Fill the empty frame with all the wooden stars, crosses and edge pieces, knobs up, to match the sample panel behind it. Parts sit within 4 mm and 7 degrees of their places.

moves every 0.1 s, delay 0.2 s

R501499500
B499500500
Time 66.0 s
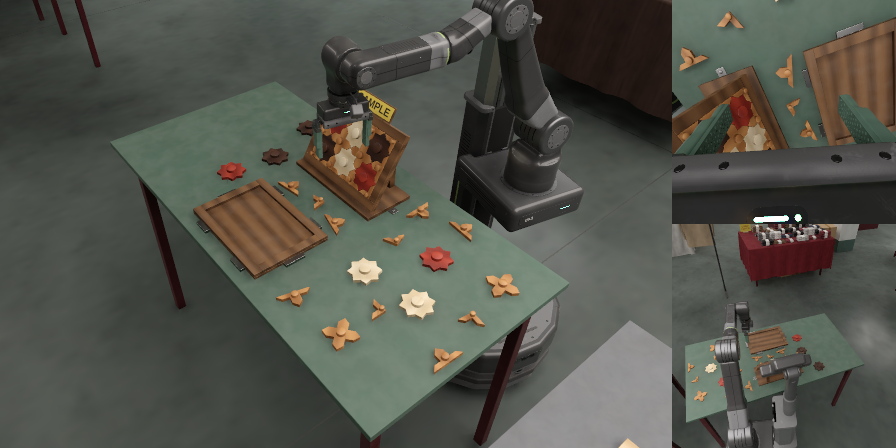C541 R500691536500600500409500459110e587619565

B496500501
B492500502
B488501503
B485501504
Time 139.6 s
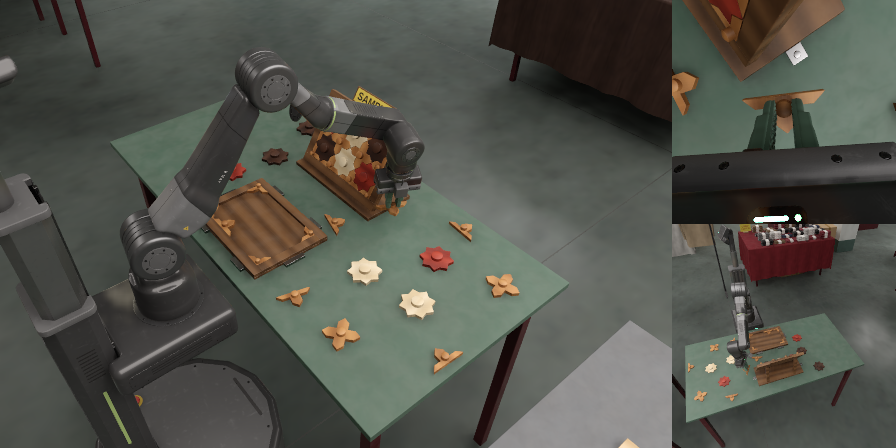C541 R529740543498597522599500512015e457627508

R459499501500518501500
R457499504500518501500
R456499506500518500500
R454499508500518500500
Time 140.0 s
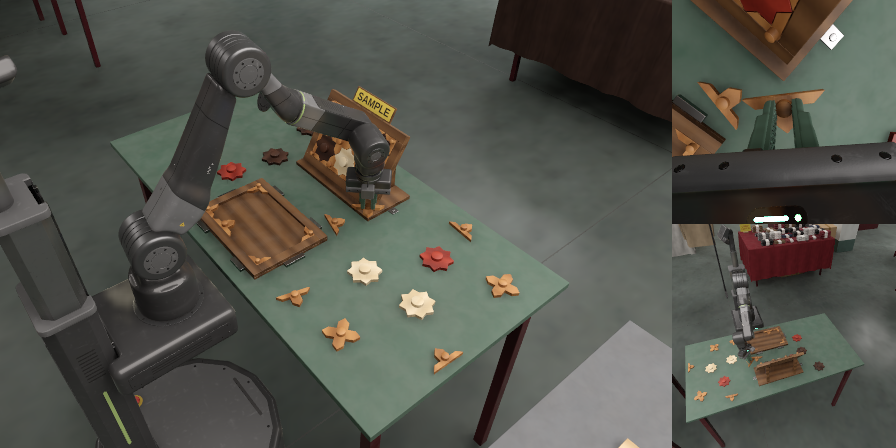C541 R510740543504597522598500480015e444618507

R452499510500519500500
R451499513500519501500
R450500516500518501500
R450500518500518500500
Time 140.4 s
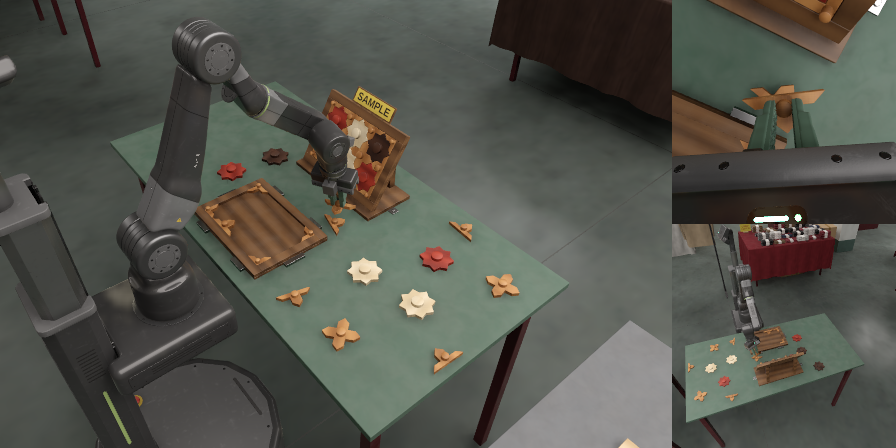C541 R492740546510597520590500456015e430612507

R450500519500518500500
R450501520501517500500
R451503521501516501500
R455508520500514501500
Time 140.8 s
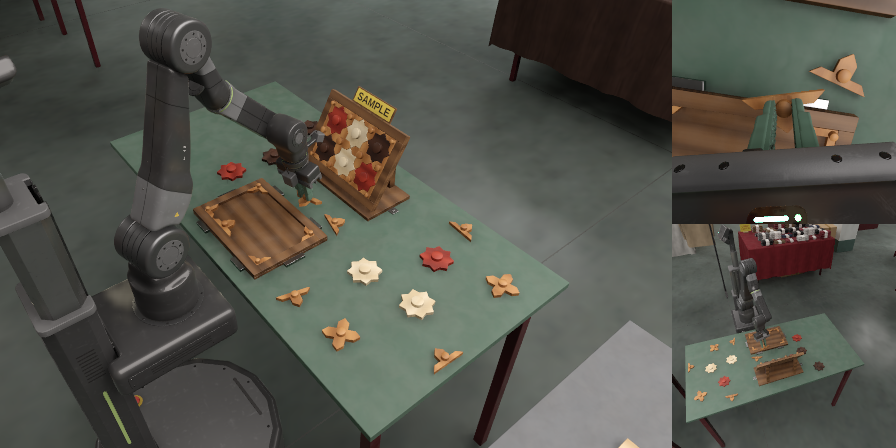C541 R470740554515597516575499434015e417609509

R462513518500512500500
R476517511501508500500
R490517505501504501500
R498511501
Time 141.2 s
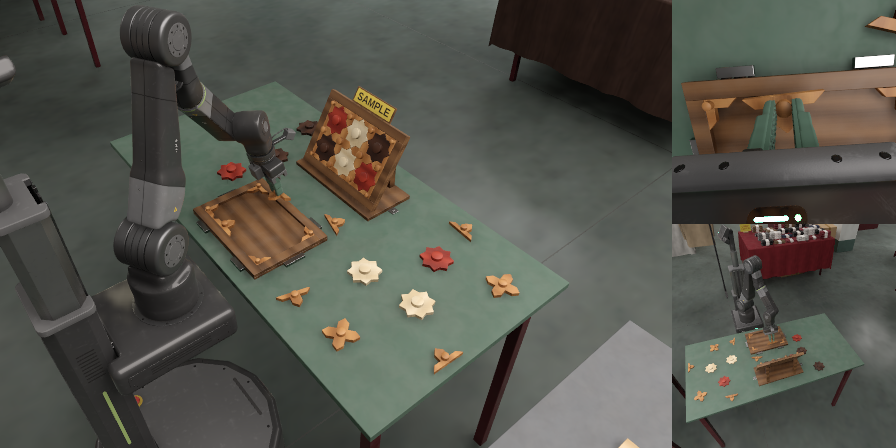C541 R451745563519597513560499420015e410611515

hold
R500500499
hold
hold
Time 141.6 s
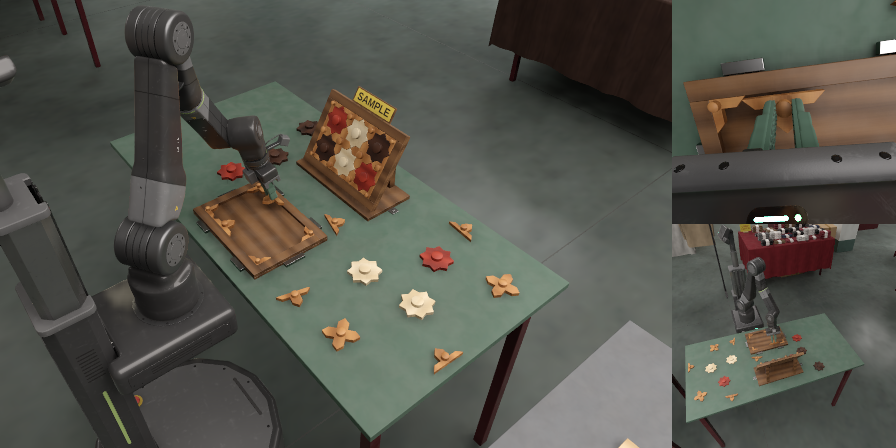C541 R450748563518597513559500420015e411612518

hold
R501500499
R502500499
hold
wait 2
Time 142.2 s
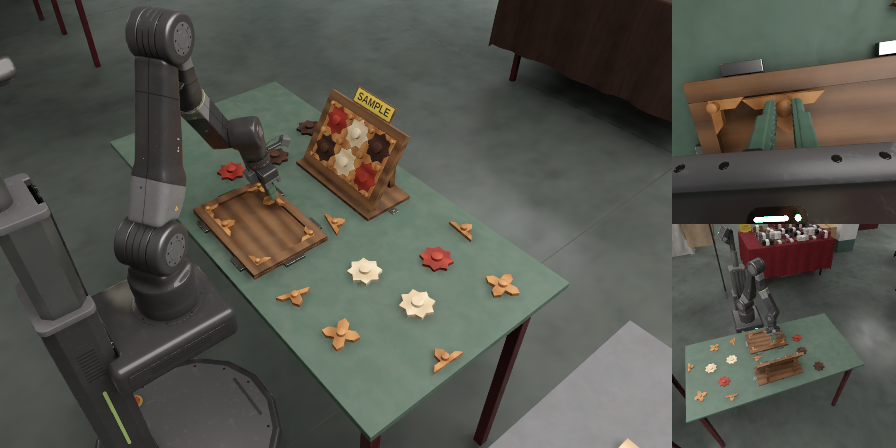C541 R451748563518597513559500420015e412612518

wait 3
R499501498
R499503498
R499505498
R499506498500501500500
R500506499
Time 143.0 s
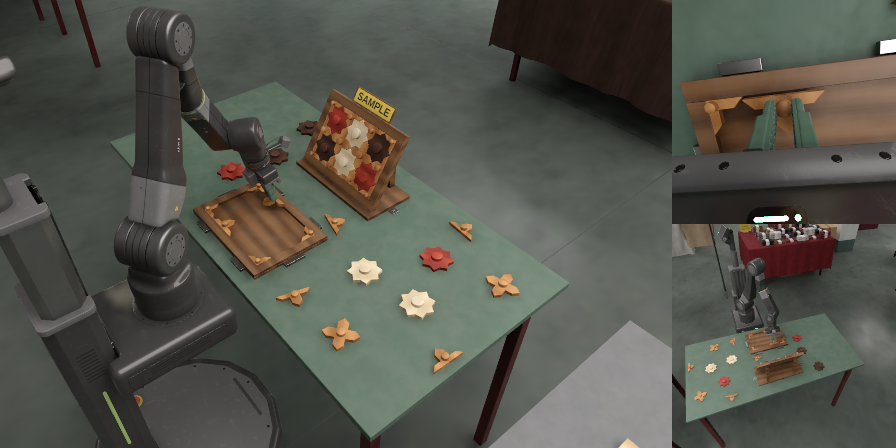C541 R451750562518597513559500419015e412613520

R501505501
R502504501
R501503500500500500513
hold
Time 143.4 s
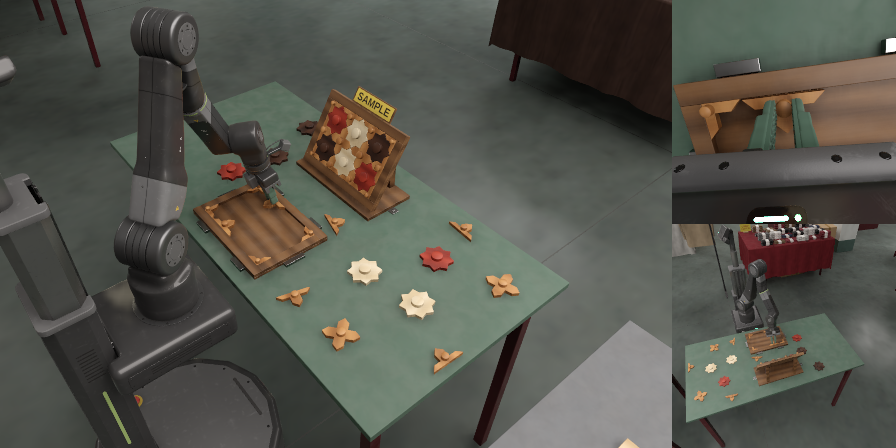C541 R451752563518597513559500419015e413614522

hold
hold
hold
R500500499
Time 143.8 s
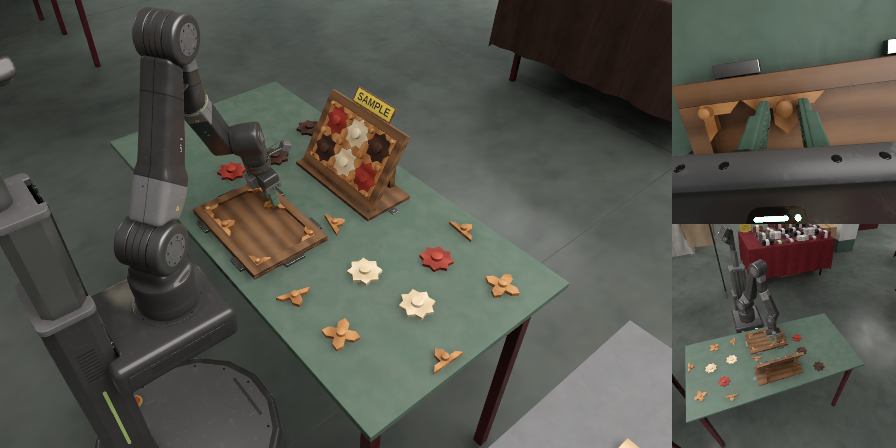C541 R451753563518597513559500419028e413614523

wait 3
R502488498
R507478496500500500510
R521477489500501500500
R536483483500502500500
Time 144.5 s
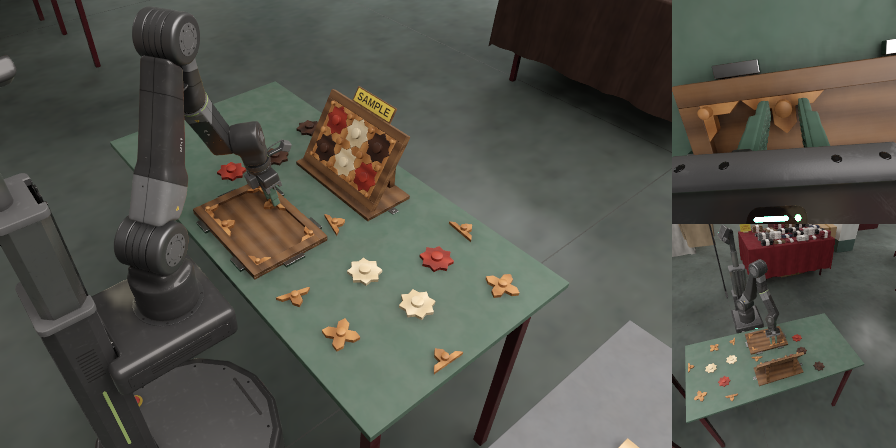C541 R452750563518597513559500419028e412612518

R545489479500503501500
R547493479499503501500
R548497479499503500500
R548498479499504500500
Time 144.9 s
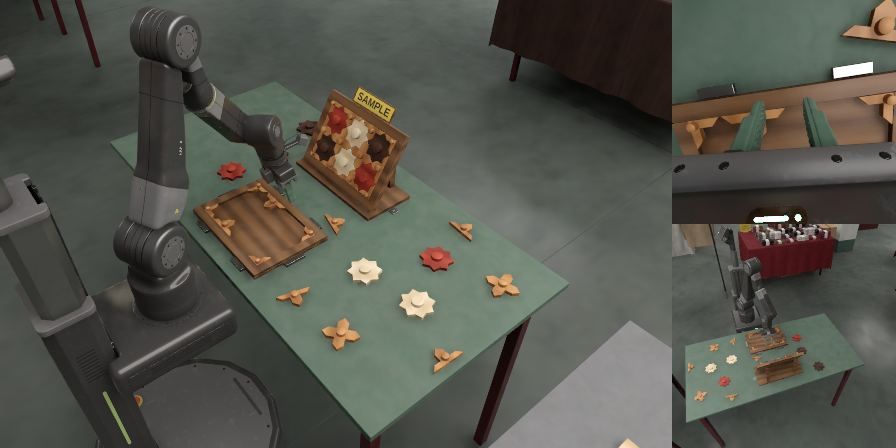C541 R468743556517598513556501417038e419611512

R548499480499504500500
R548500481499503500500
R549500481499503500500
R549500482499504500500
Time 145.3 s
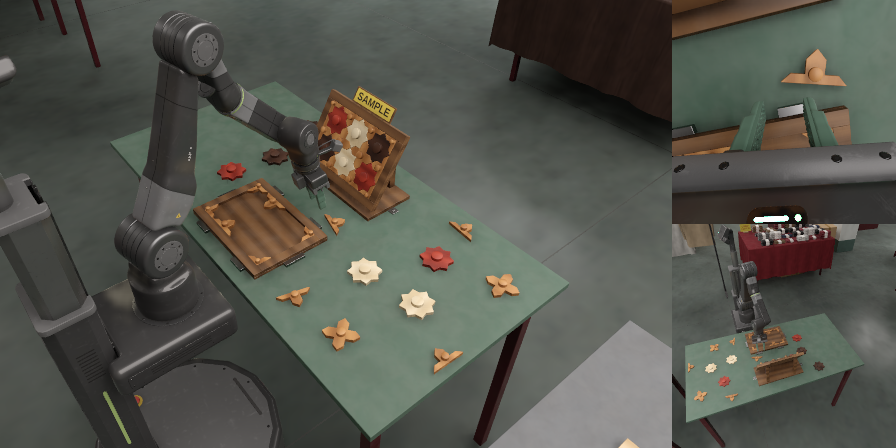C541 R492742546517598511552500414038e431614511

R549499483500504500500
R549499484500504501500
R549500485499504501500
R549500487499504500500
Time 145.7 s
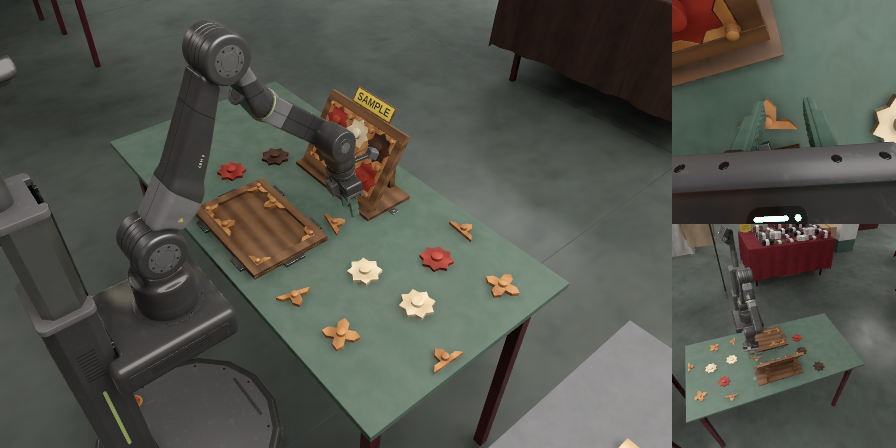C541 R514742539516598509547501412038e444619510

R550499488499504500500
R550499489499504500500
R550500491499505501500
R550499493500505501500
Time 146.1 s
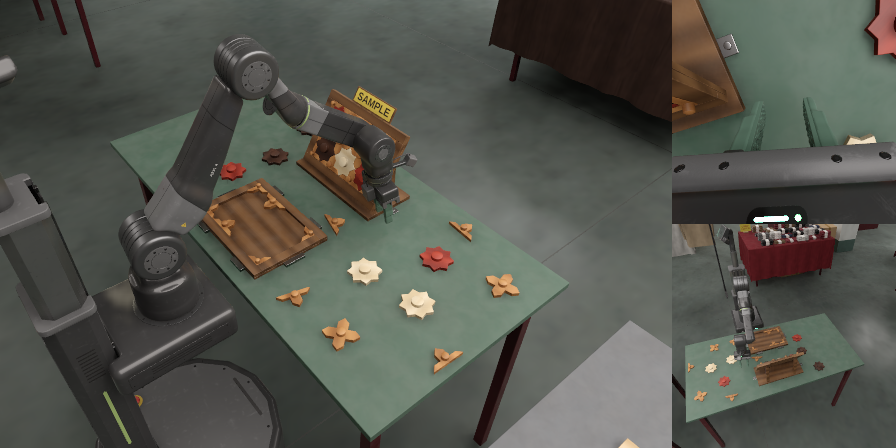C541 R533743535515599507542500409038e457627509

R551499496500505500500
R551499499499505500500
R550500503499506501500
R549500506500506501500
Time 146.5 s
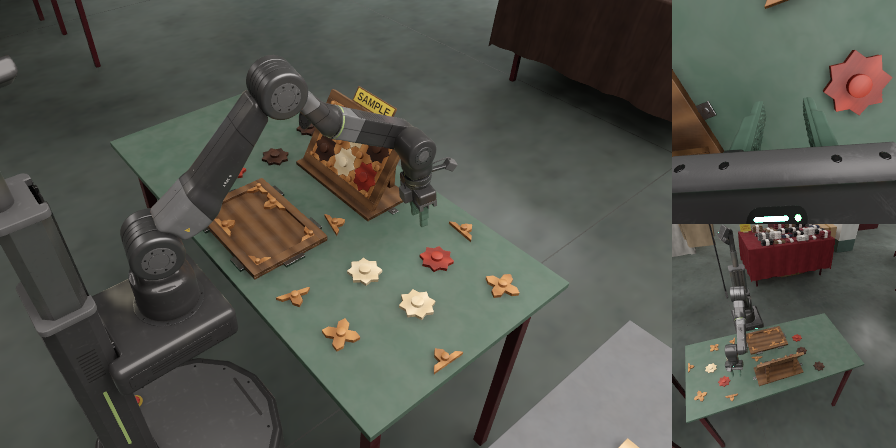C541 R556743533514599505535500406038e472640510

R545503509500506501500
R539506511500505500500
R525511509500503500500
R512512505500502500500
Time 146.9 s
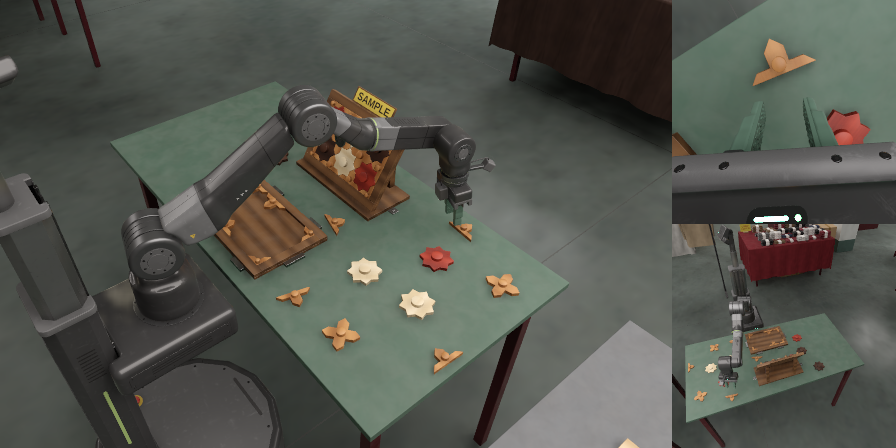C541 R579744537512599503526500403038e485661514

R503507502
R500502501500500499500
hold
hold
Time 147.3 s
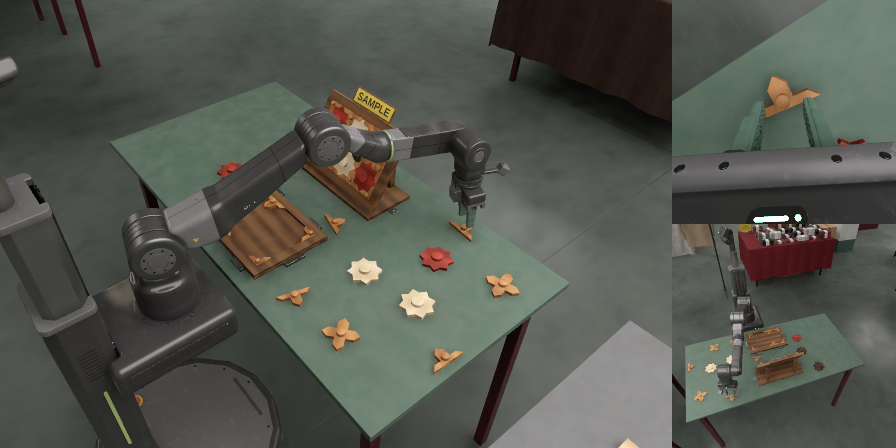C541 R582748538511599503524500403038e488668515

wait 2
R498498500
R497497501
hold
R498499500
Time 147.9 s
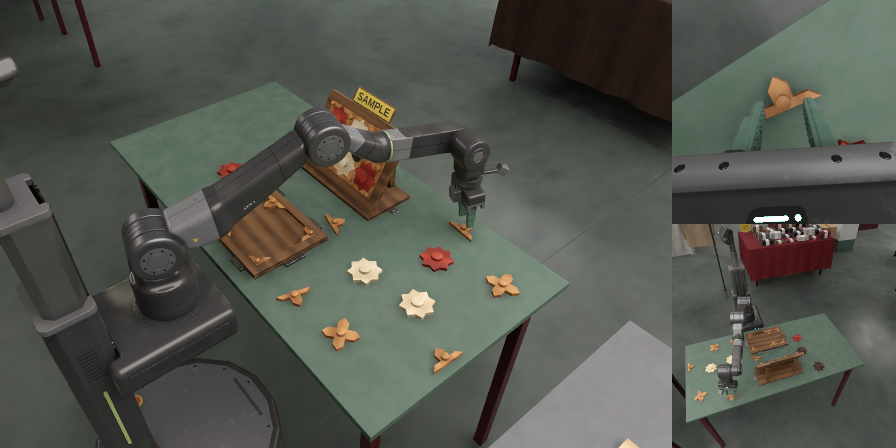C541 R582748538512599503524500403038e487667515

hold
hold
R499506500
R499512500
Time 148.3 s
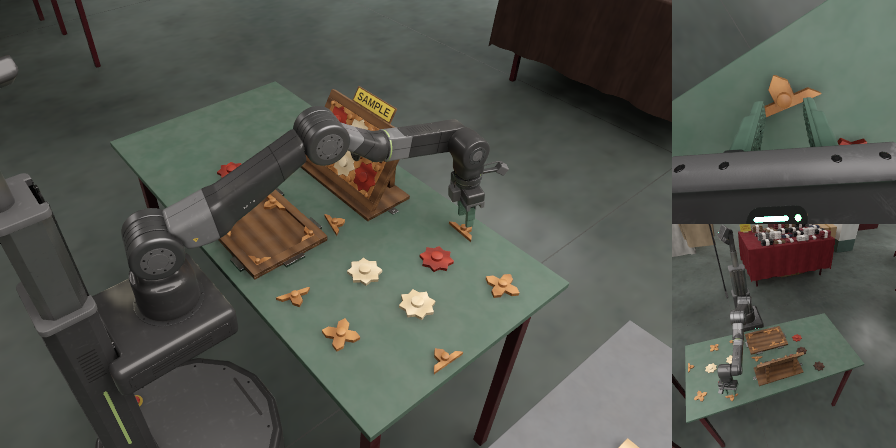C541 R582748538512599503524500403038e487667515

R498514500
R498511500
R499507500
R499504500
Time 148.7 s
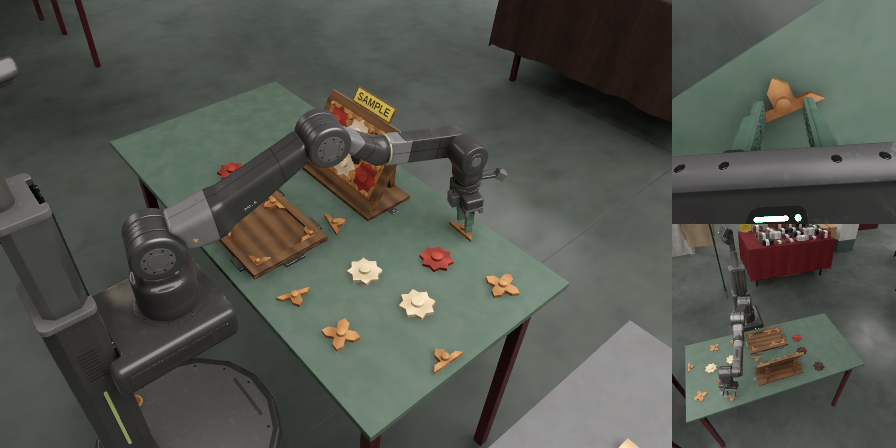C541 R582754538512599503524500403038e488669516

hold
hold
R499499500500500500462
hold
hold
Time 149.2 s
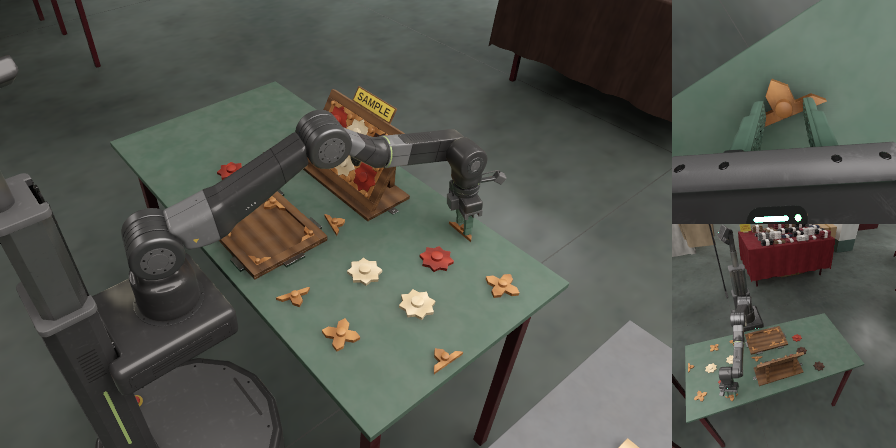C541 R582755538512599503524500403038e488670516

hold
hold
hold
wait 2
R498486500
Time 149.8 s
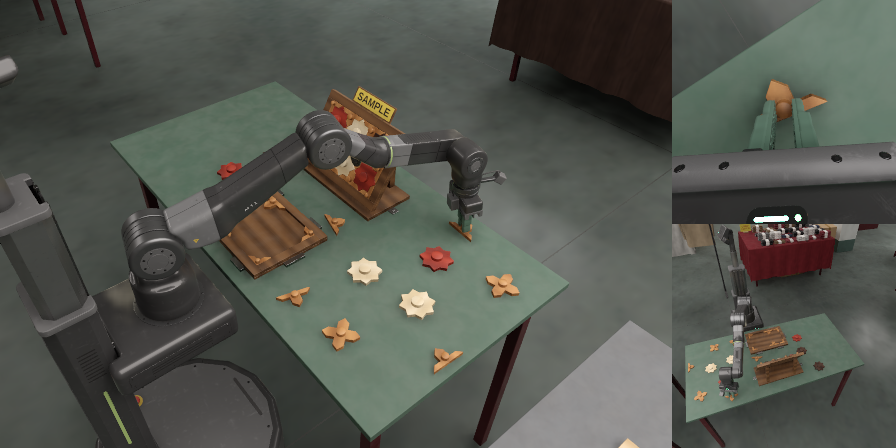C541 R582755538512599503524500403015e488670516

R496473499500499500500
R483467498500494500500
R469469496500488500500
R459477495500484500500
R454488494500482500500
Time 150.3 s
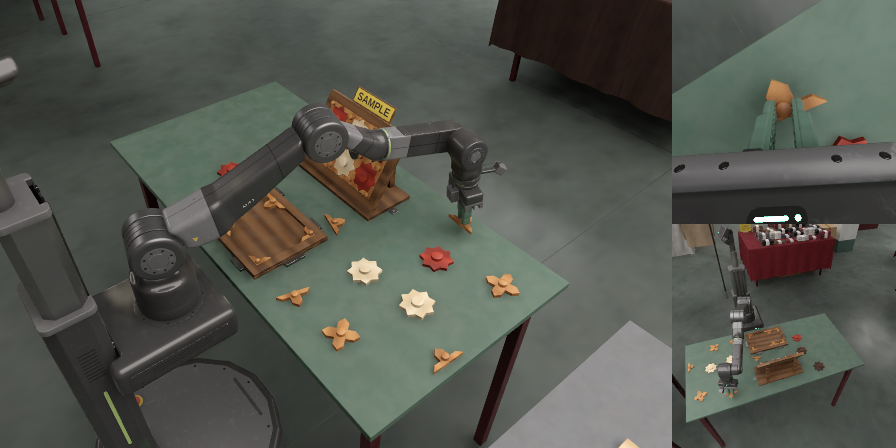C541 R575743537512599504533500406015e482656514

R452496493500482500500
R452498493500482501500
R452499493499481501500
R452499493499481500500
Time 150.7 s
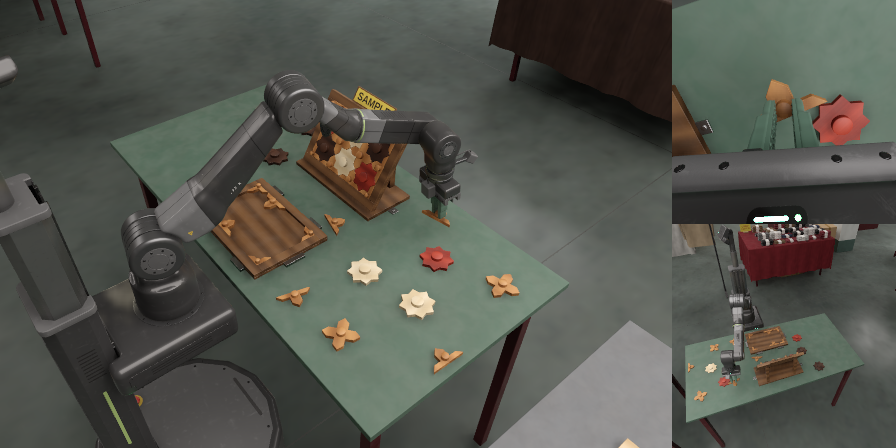C541 R558740534511599507554500416015e470638510

R452498494500482500500
R452498494500482501500
R453499493500481501500
R453500493500481500500
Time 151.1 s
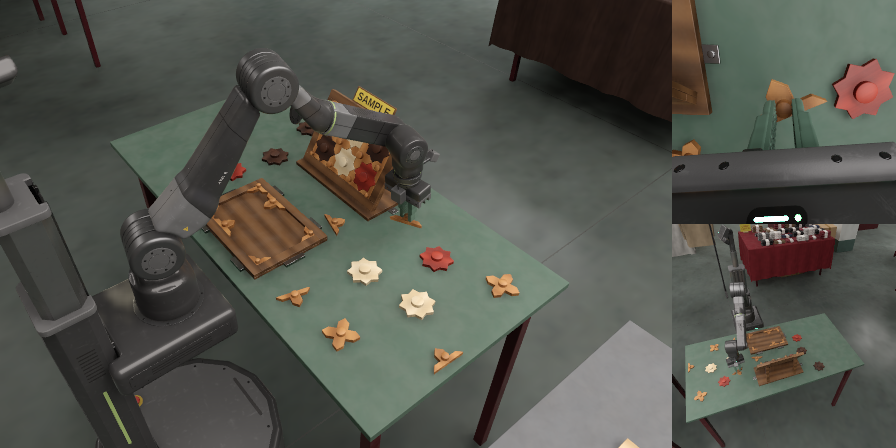C541 R537740531508599509576500435015e458626506

R452499493500482500500
R452499493500482501500
R452499492500481501500
R452499493500481500500
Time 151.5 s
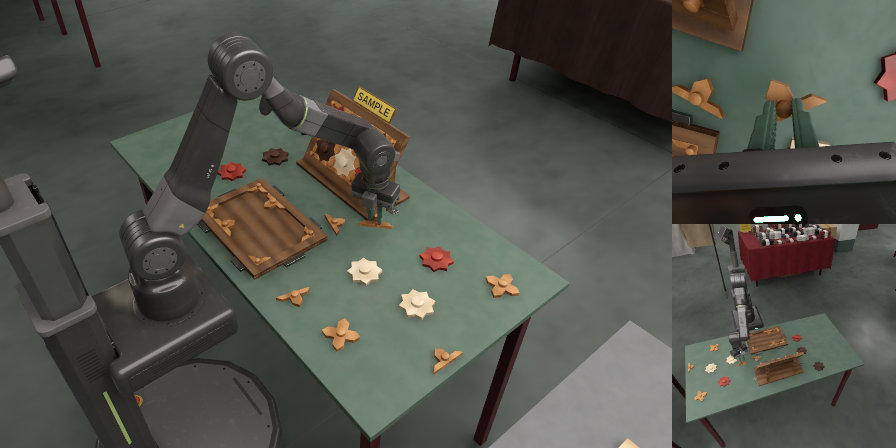C541 R514740528505599511593500462015e446618503

R452499493500482500500
R453499493500482501500
R453499493500482501500
R452500492499481500500
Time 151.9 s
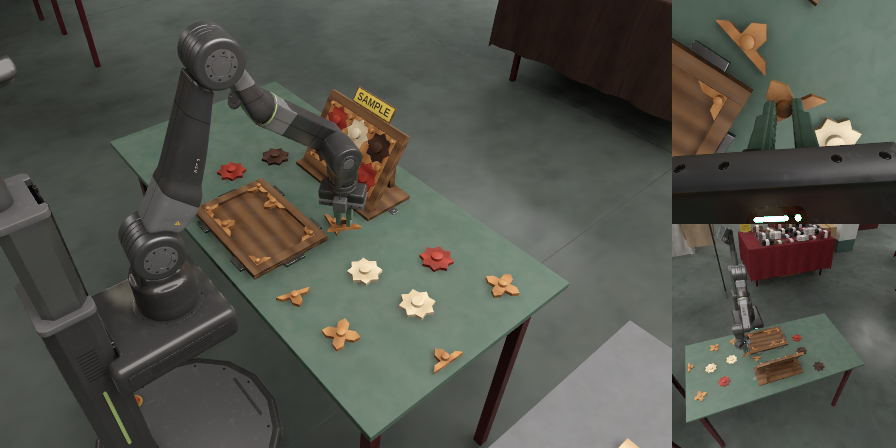C541 R493740524501599512599500490015e434611499

R452501492499481500500
R453503493500482500500
R456508493500483501500
R461513494500485501500
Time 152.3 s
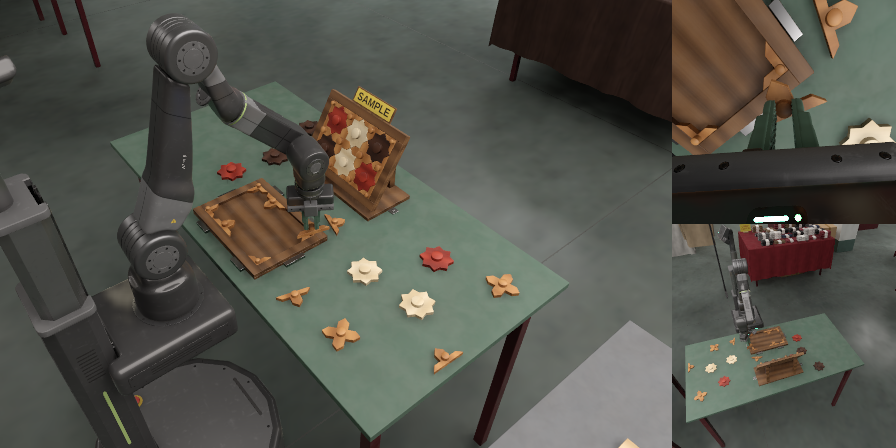C541 R475740521499599511599500515015e423607495

R476517496500491500500
R490517498500496500500
R498511499
hold
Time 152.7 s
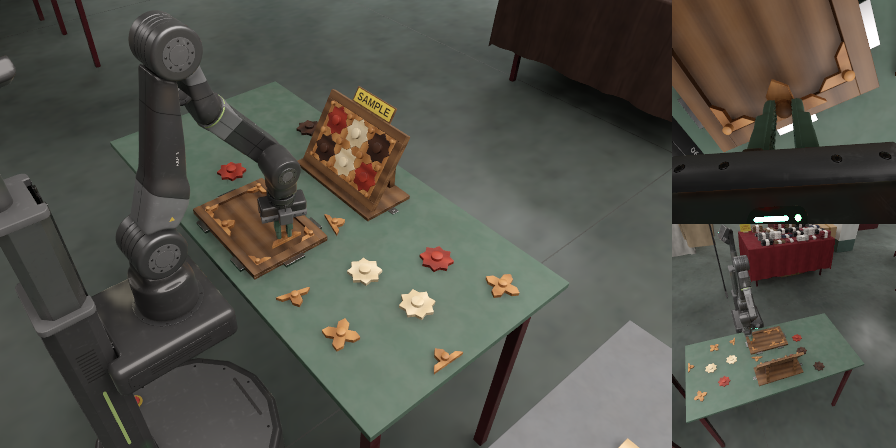C541 R462747519497599511595500532015e422607497

hold
hold
hold
R500500500
